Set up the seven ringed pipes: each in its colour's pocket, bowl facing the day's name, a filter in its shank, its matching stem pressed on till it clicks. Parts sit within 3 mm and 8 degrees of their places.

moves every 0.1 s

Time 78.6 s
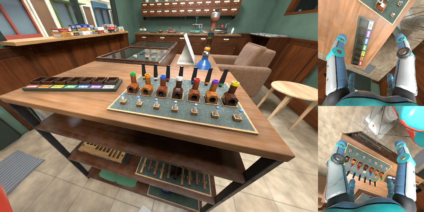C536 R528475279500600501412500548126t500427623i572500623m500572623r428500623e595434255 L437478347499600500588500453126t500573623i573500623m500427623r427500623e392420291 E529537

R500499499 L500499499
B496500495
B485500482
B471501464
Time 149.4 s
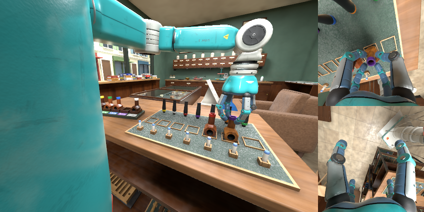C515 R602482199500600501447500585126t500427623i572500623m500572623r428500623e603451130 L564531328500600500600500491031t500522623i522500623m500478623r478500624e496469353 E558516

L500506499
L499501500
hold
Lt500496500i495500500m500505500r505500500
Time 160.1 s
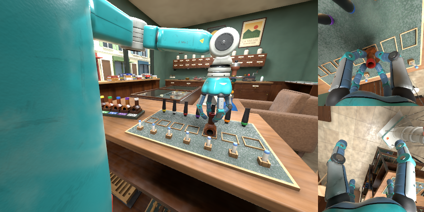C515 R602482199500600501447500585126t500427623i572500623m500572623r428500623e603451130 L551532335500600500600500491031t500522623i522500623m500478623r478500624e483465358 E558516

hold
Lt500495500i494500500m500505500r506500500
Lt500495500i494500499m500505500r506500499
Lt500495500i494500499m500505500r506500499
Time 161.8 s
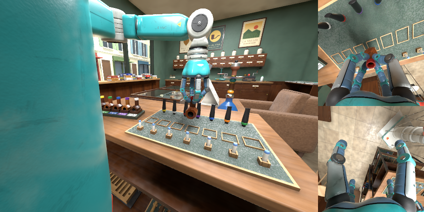C515 R602482199500600501447500585126t500427623i572500623m500572623r428500623e603451130 L533519343500600500600500494014t500513623i514500623m500486623r486500623e463457359 E558516

L450489523500498501500
L450489523
L451489522500498500500
L451489522
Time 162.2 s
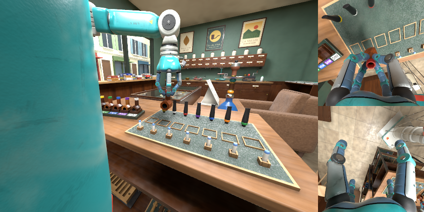C515 R602482199500600501447500585126t500427623i572500623m500572623r428500623e603451130 L512515353500600500600500497014t500513623i514500623m500486623r486500623e440453354 E558516

L451489523500498500500
L451489523
L451489523500498500500
L451489523
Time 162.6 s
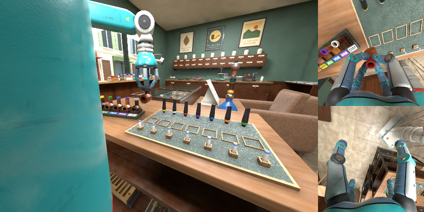C515 R602482199500600501447500585126t500427623i572500623m500572623r428500623e603451130 L491510363501600500600499499014t500513623i514500623m500486623r486500623e421448343 E558516

L451489522500498501500e470497475
L451489522500498501500
L451489523500498500500
L450490523
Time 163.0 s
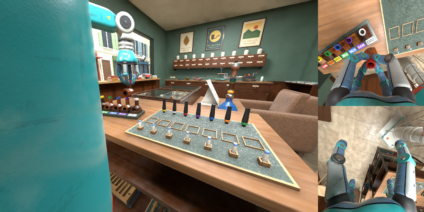C515 R602482199500600501447500585126t500427623i572500623m500572623r428500623e603451130 L470506373500600500600500502014t500513623i514500623m500486623r486500623e409447332 E558516

L450489523500498500500
L451489523
L451489523501498500500e490502488
L451489523
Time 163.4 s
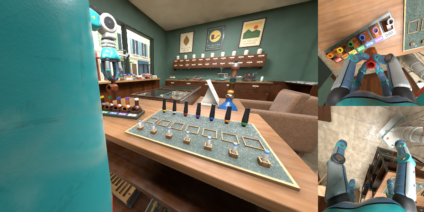C515 R602482199500600501447500585126t500427623i572500623m500572623r428500623e603451130 L448502383500600500600500505014t500513623i514500623m500486623r486500623e404446325 E558516

L451489523500498501500
L451490523500498501500
L451490523
L451489523501498500500
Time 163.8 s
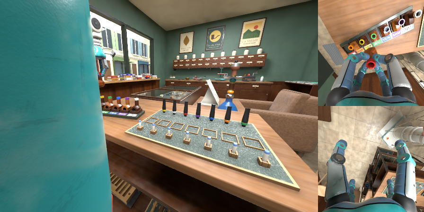C515 R602482199500600501447500585126t500427623i572500623m500572623r428500623e603451130 L427498393500600500600500507014t500513623i514500623m500486623r486500623e403446324 E558516

L451492523e505505510
L451497523500498501500
L454509522
L460524519500498500500
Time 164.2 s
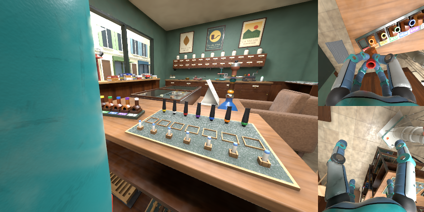C515 R602482199500600501447500585126t500427623i572500623m500572623r428500623e603451130 L406498402500600499600500510014t500513623i514500623m500486623r486500623e407448330 E558516

L471538514501498500500
L484546508501498501500
L493544503
L498535501501499500500
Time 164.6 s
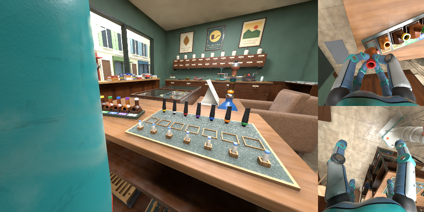C515 R602482199500600501447500585126t500427623i572500623m500572623r428500623e603451130 L398516406500600500599500512014t500513623i514500623m500486623r486500623e410452336 E558516

L499522500
L499509499500499500500i490501495r511501494
hold
hold
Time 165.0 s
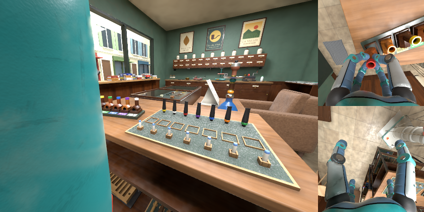C515 R602482199500600501447500585126t500427623i572500623m500572623r428500623e603451130 L397522406500600500599500513014t500513623i514500623m500486623r487500623e410453337 E558516

hold
hold
L500503499
L500508498500499499500
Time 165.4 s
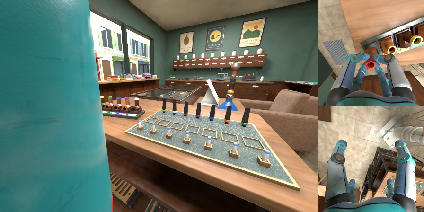C515 R602482199500600501447500585126t500427623i572500623m500572623r428500623e603451130 L398523406500600500599500513014t500513623i514500623m500486623r487500623e410453336 E558516

L501510499e500504503
L500509500e500505502
L500508500
L499508499
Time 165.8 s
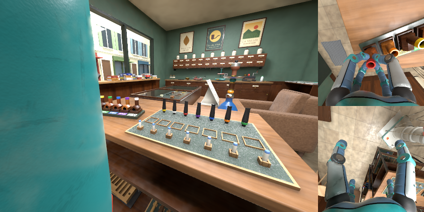C515 R602482199500600501447500585126t500427623i572500623m500572623r428500623e603451130 L398527406501600500599499514014t500513623i514500623m500486623r487500623e411454337 E558516

L499508499
L499507499
hold
L500500500
hold
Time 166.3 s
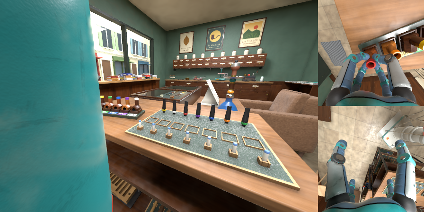C515 R602482199500600501447500585126t500427623i572500623m500572623r428500623e603451130 L398530406501600500599499514014t500513623i514500623m500486623r487500623e411455338 E558516

hold
Lt500495498i492501497m500507497r508501497
Lt500498499i497500499m500502499r503500499
Lt500501500i501500500m500499500r499500500
Lt500502500i502500500m500498500r498500500
Lt500503500i503500500m500497500r497500500
Lt500504500i504500500m500496500r496500500
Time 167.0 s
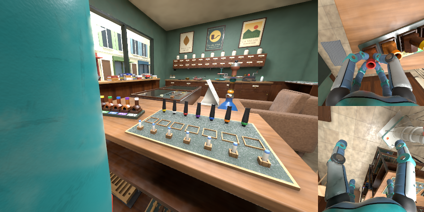C515 R602482199500600501447500585126t500427623i572500623m500572623r428500623e603451130 L398530406501600500599499514018t500516623i516500623m500484623r484500623e411455338 E558516

Lt500505500i504500500m500496500r496500500
hold
Lt500502500r498500500
hold
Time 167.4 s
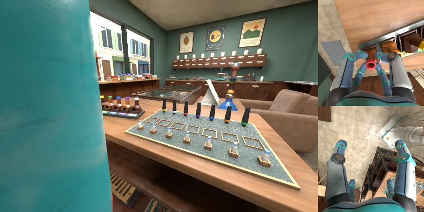C515 R602482199500600501447500585126t500427623i572500623m500572623r428500623e603451130 L398530406501600500599499514027t500520623i520500623m500480623r480500623e411455338 E558516

L500497499
L500487499
L501476498499500500500t500496500i497500500m500503500r503500500
L511474491499501500500t500496499i495500498m500504499r505500498
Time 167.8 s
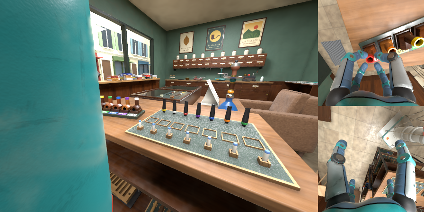C515 R602482199500600501447500585126t500427623i572500623m500572623r428500623e603451130 L398524405501600499599499514024t500519623i519500623m500481623r481500623e410454336 E558516

L523478483500502500500t500497500i497500500m500503500r503500500
L532486475500503500500t500497499i496500499m500503499r504500499e480491473
L538493471500503500500t500494498i492500497m500507497r508500497e482493474
L542499470500503500500t500501500i501500500m500500501r499500500e487493478
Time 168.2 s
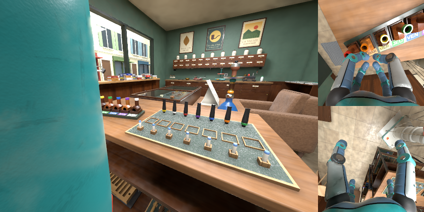C515 R602482199500600501447500585126t500427623i572500623m500572623r428500623e603451130 L413519395500600500600500510014t500514622i513500621m500486621r487500621e403450326 E558516

R500499500 L543502469500503500500t500502501e491495483
L542503469500503500500m500497502
L541503469499503500500i502500501r498500501
L542503469499503499500
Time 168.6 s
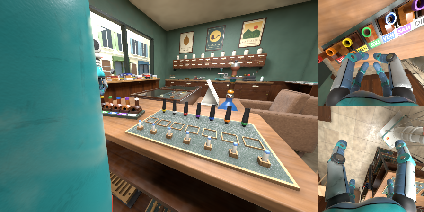C515 R602482199500600501447500585126t500427623i572500623m500572623r428500623e603451130 L431521382500600500600500505020t500517623i517500623m500484623r483500623e400447320 E558516

L542503469499503499500
L541503469500503500500e500499500
L541503469500503500500e502501504
L542502470500503500500e504501508
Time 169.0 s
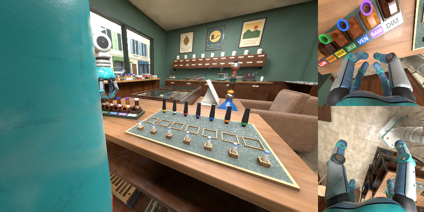C515 R602482199500600501447500585126t500427623i572500623m500572623r428500623e603451130 L449523368500600500600500501020t500517623i517500623m500484623r483500623e400446320 E558516

L541502470499503500500
L542503470499503499500
L541503470500503499500
L541503469500503500500
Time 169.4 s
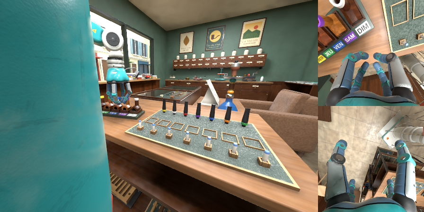C515 R602482199500600501447500585126t500427623i572500623m500572623r428500623e603451130 L468524356500600500600500496020t500517623i517500623m500484623r483500623e404446326 E558516

L541503470500503500500
L540505470500502500500
L538506472500502500500
L529508478499502500500
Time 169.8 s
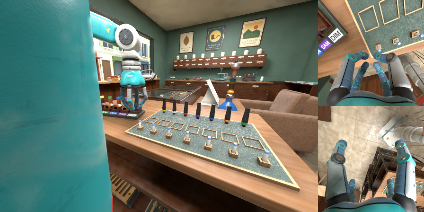C515 R602482199500600501447500585126t500427623i572500623m500572623r428500623e603451130 L485527343500600501600501492020t500517623i517500623m500484623r483500623e415448339 E558516

L519508485
L509505492500501499500
L503501498
hold
hold
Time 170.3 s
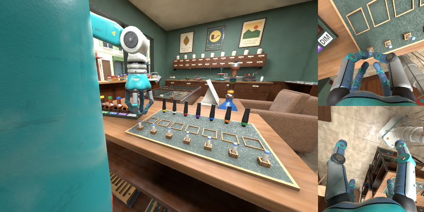C515 R602482199500600501447500585126t500427623i572500623m500572623r428500623e603451130 L489529341500600500600500491020t500517623i517500623m500484623r483500623e421450344 E558516

L499505500
L499512500
L499516500
L499518500
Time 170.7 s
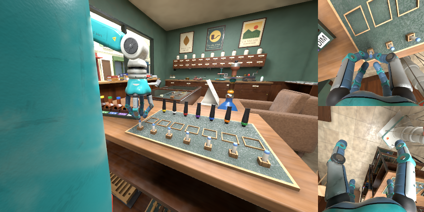C515 R602482199500600501447500585126t500427623i572500623m500572623r428500623e603451130 L488534341500600500600500491020t500517623i517500623m500484623r483500623e422451345 E558516

L499514500
L499509500
L500504500
hold
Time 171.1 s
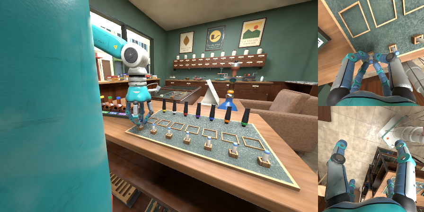C515 R602482199500600501447500585126t500427623i572500623m500572623r428500623e603451130 L488539341500600500600500491020t500517623i517500623m500484623r483500623e424452347 E558516

hold
Lt500495500i496500500m500504500r504500500
Lm500505500
Lt500495500i495500500m500505500r505500500
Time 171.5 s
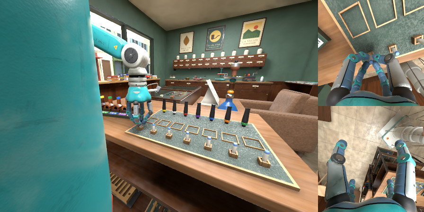C515 R602482199500600501447500585126t500427623i572500623m500572623r428500623e603451130 L488539341500600500600500491012t500513623i514500623m500487623r486500623e424452347 E558516

Lt500495500i495500500m500506500r505500500
Lt500495500i495500500m500506500r505500500
Lt500495500i495500500m500506500r505500500
Lt500500499i495500500m500501499r502500500
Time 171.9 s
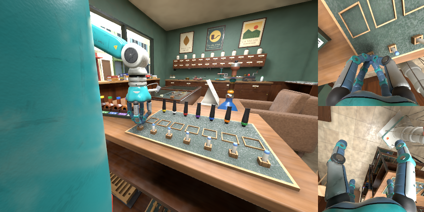C515 R602482199500600501447500585126t500427623i572500623m500572623r428500623e603451130 L488539341500600500600500491006t500509624i510500624m500490625r490500624e424452347 E558516

Lt500498499i498500499m500504498r502500499
Lt500494497i494500496m500509495r508500496
Lt500491496i492500494m500512494r510500494
L499497499t500492496
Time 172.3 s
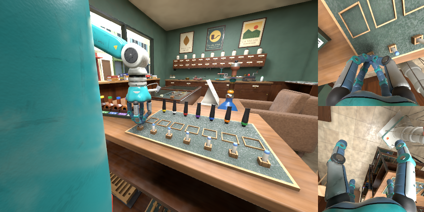C515 R602482199500600501447500585126t500427623i572500623m500572623r428500623e603451130 L488539341500600500600500491004t500508624i509500623m500491624r491500623e424452347 E558516

L499488499i492500496
L498478501
L491471506500499500500
L482468512500498500500e474493477
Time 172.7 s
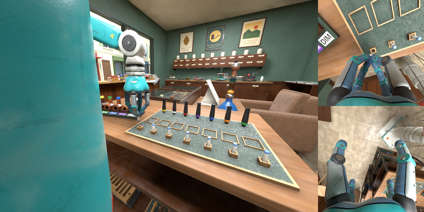C515 R602482199500600501447500585126t500427623i572500623m500572623r428500623e603451130 L486529343500600500600500492004t500508624i508500623m500491624r491500623e419449343 E558516

L471474520500497500500e468496471
L463482526500497500500
L458488530500497500500
L457492531
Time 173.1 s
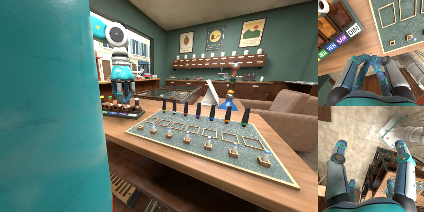C515 R602482199500600501447500585126t500427623i572500623m500572623r428500623e603451130 L470522354501600500600499497004t500508624i508500623m500491624r491500623e406447329 E558516

L458494530500497500500
L457494530500497501500e487500481
L457494531500497501500e489502485
L458494531500497500500e492501488
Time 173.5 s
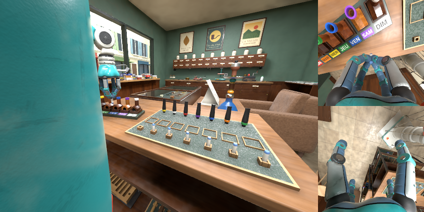C515 R602482199500600501447500585126t500427623i572500623m500572623r428500623e603451130 L451520367500600500600500501004t500508624i508500623m500491624r491500623e400447320 E558516

L458494531500497500500e495500492
L457494530501497500500e497501495
L457495531501497500500e499502499
L457495531e501503504
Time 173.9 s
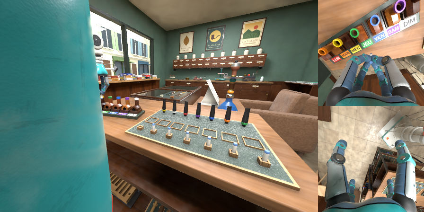C515 R602482199500600501447500585126t500427623i572500623m500572623r428500623e603451130 L433518380501600500600499505004t500508624i508500623m500491624r491500623e399447318 E558516

L458494530500498501500e503503508
L458494531500497501500e504504510
L457495531501497500500
L457495531501497500500
